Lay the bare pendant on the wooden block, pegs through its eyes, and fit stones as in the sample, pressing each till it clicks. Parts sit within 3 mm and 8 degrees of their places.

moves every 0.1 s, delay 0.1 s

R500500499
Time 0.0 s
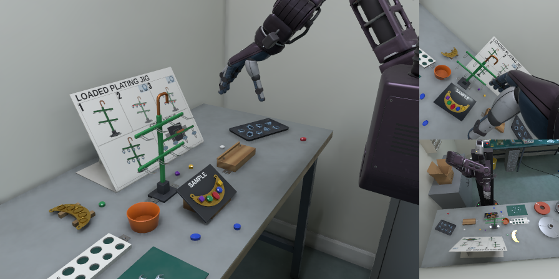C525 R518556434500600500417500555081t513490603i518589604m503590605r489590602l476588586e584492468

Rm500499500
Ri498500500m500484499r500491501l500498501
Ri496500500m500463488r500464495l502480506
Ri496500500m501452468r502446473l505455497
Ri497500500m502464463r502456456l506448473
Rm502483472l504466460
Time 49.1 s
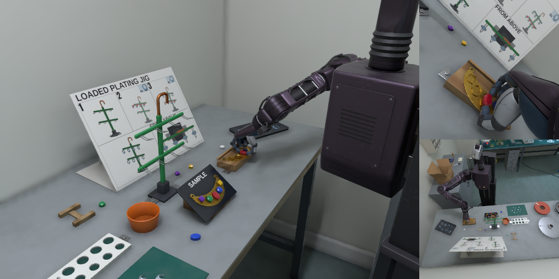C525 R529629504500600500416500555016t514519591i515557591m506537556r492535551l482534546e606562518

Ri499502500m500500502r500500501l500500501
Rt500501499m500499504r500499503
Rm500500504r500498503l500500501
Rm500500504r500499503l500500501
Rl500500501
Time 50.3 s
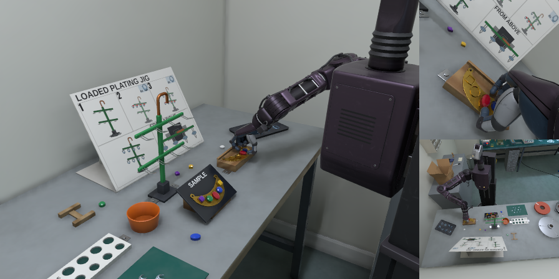C525 R529627504500600500416500555018t514518591i514560591m506537562r492534556l483533550e607561518

hold
Rt500505500i500495500
hold
R500499499
Ri500495500
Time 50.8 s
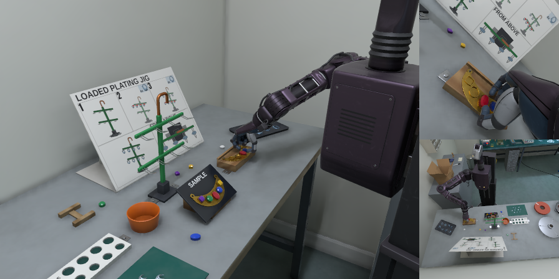C525 R529627504500600500416500555011t514523591i514556591m506537562r492534556l483533550e607561518

Rt500501500
Rt500502500i500495500
Rt501503500i501495500
Rt501503500i501495500
Rt500503500
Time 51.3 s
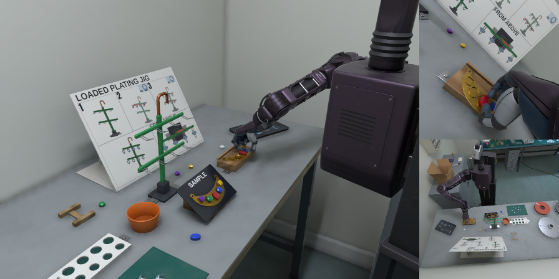C525 R529627504500600500416500555005t515526591i515549592m506537562r492534556l483533550e607561518

Rt500503500
Rt500503500
Rt500504500
Rt500501499i500498499
Rt501505497i501494497m500500498r500500498l500500498
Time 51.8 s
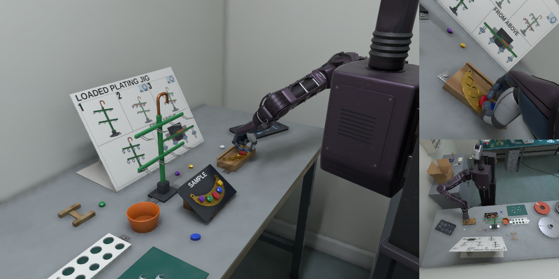C525 R529627504500600500416500555000t515530591i516547591m506537562r492534556l483533550e607561518

R500500499t500502499i500498499m499500500r499500500l500500499
R500504499t500505498i500496498m500500499r500500498l500500499e499500500
R500507499t499499501i499504502m500500501r500500501l500500501e499501500
R499509499m500500501
R500510499t500498502
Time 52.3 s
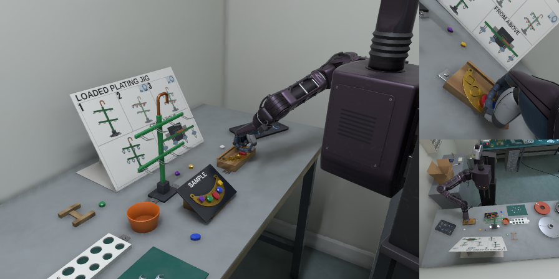C525 R529628504500600500416500555000t514533589i516544589m505537562r492533555l482533550e606561518

R500511499i499504503
Rt500498503i499505504
Rt500497503i499504504
Rt501500501i500501502m500500499r500500499
Rt501503500i500498501m500500497r500500497l500500498
R501504500500499499500t501504499i500497500
R503493500500498499500m500500497l501500498
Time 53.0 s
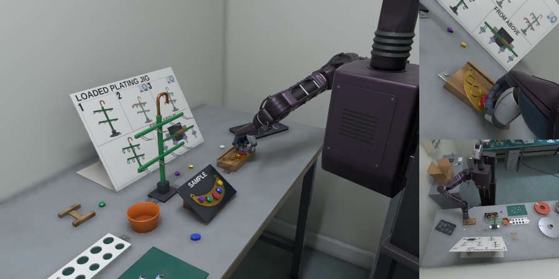C525 R529628504499600501416499555000t515534588i516544588m505537560r492534554l482533549e607561518

R507478502500496499500m500500497r500500498l501500498
R513461505500493500500t500497502i499504502m500499503r500500502l500500501
R520451506500491500500t500486502i498515502m500499503r500500502
R524448507500490500500t499487501m500500504l500500502e541464496
R526447507500492499500t499489501r500500501
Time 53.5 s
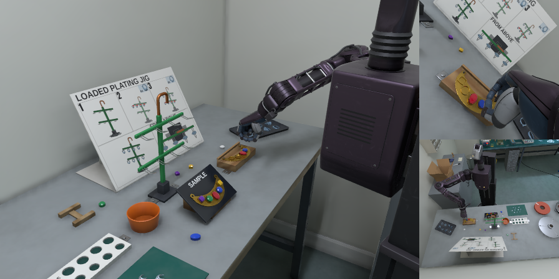C525 R534614506499600500411499546004t515527590i515552591m505536561r492533554l482533549e619551518

R526446506r500500501l500500501
R527446505499500499500
R527446505499503500500
R526447504500506500500
R525449503500508499500
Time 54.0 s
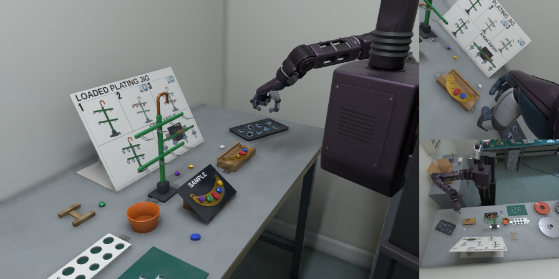C525 R547589509499600500410499544015t514520591i514558591m505537562r492533555l482533550e636541512

R522455502500509499500
R518463502500508499500
R512476501500506499500
R506488500
hold
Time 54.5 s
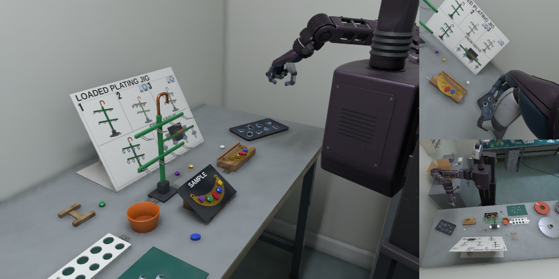C525 R556571510500600500416500554015t514520591i514558591m505537562r492533555l482533550e642537509

hold
hold
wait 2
R498500500
hold
hold
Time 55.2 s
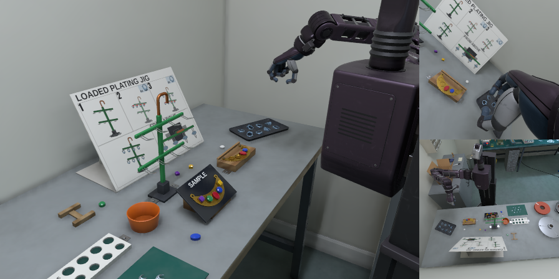C525 R556571511500600500416500554015t514520591i514558591m505537562r492533555l482533550e642537509

hold
hold
B500502502
B500507508
B499514518
B498522528
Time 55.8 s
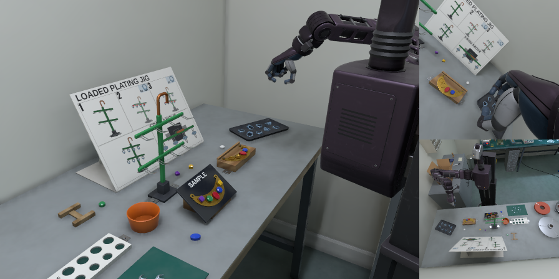C525 R552571508500600500415500553015t514520591i514558591m505537562r492533555l482533550e637537508

R497499497 B497530538
B497537547
B496543555
B495548562
B494554568
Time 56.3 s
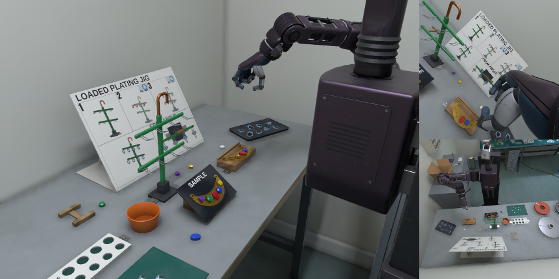C525 R521571485500600500407500537015t514520591i514558591m505537562r492533555l482533550e605537500

B493558573
B492561578
B492564583
B492565584
B492566585
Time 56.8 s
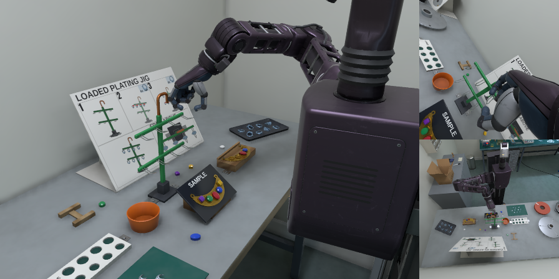C525 R480571436500600500400500509015t514520591i514558591m505537562r492533555l482533550e557537475

B491567586
B491566584
B492563580
B493560576
B493556572
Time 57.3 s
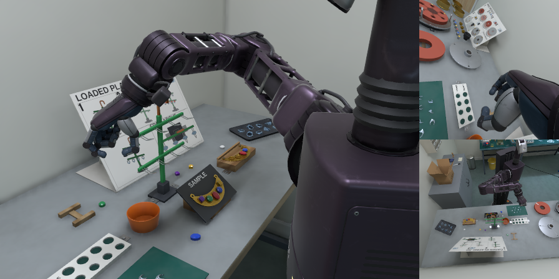C525 R455571375500600501402500480015t514520591i514558591m505537562r492533555l482533550e517537435

B494552567
B495547561
B496541552
B497535545
B498528535
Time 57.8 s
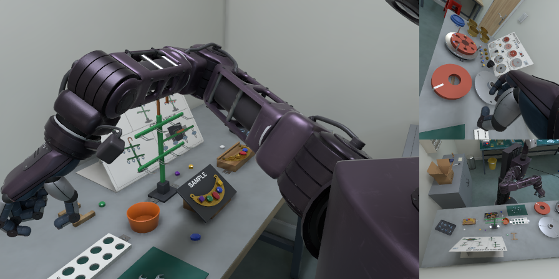C525 R448571329500600501408500460015t514520591i514558591m505537562r492533555l482533550e497537401

B498520526
B499512516
hold
hold
hold
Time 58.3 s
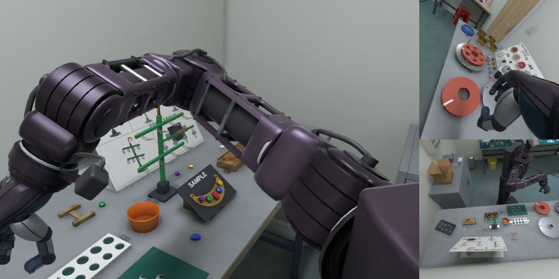C525 R448571318500600500411500455015t514520591i514558591m505537562r492533555l482533550e493537392

hold
hold
R498504509500503500500t500499500i499501500
R495509522500507500500
R492515536500511500500i500501500
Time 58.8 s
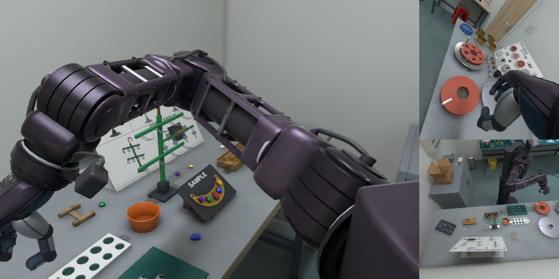C525 R447572322500600500409500459016t514519591i514559592m505537562r492533555l482533550e495539393

R490519544500514500500
R489522550500516500500
R488523553500517500500
R489523554501518500500
R489524554501518500500
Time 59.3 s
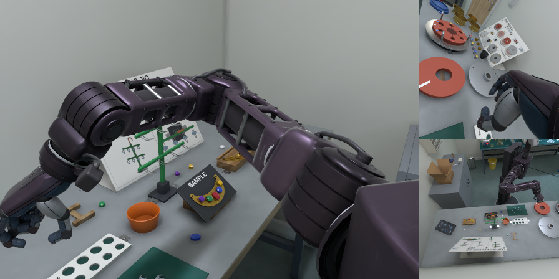C525 R442583346500600499401500483016t514519591i514559592m505537562r492533555l482533550e508549401

R490524555501519501500
R490524556501520501500
R490523555501520500500
R490524555500521500500
R490524554500521500500
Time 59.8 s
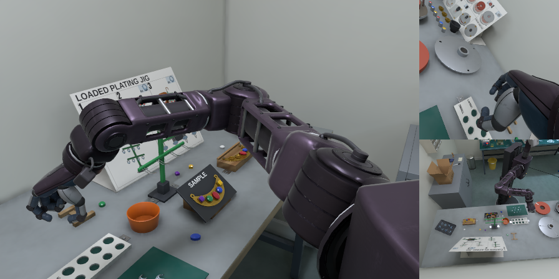C525 R437594373501600500401501516016t514519591i514559592m505537562r492533555l482533550e518555404

R489524554501521501500
R489523554501521500500
R488523554501522500500
R488524553501522501500
R488524554501522501500
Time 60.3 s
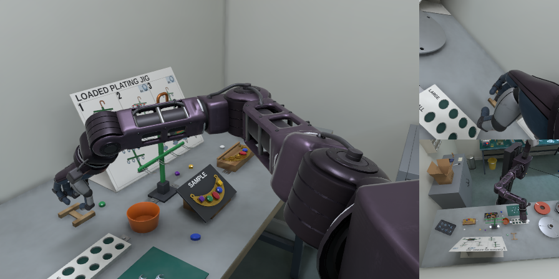C525 R432606399501600500413501549016t514519591i514559592m505537562r492533555l482533550e518555404

R489524554501521501500
R490523554500520500500
R492524555501519500500
R494524554501519501500
R496524550501517501500
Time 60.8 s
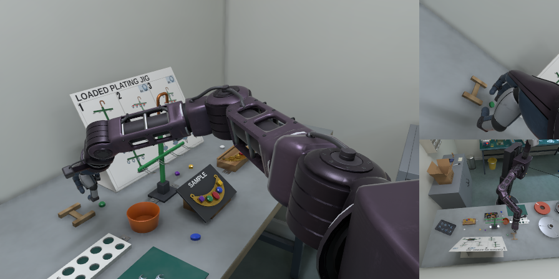C525 R428618426501600500434501575016t514519591i514559592m505537562r492533555l482533550e509556402

R498524543501514501500
R498523530501509501500e473505488
R499520518501505501500e478504489
R498511507501503501500e486503492
hold
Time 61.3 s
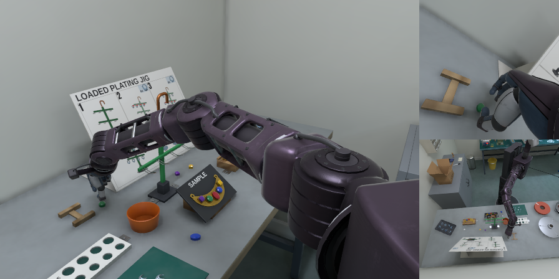C525 R427629441500600500445500584016t514519591i514559592m505537562r492533555l482533550e498558397

hold
hold
hold
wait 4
R506507500499501500500
R509515502
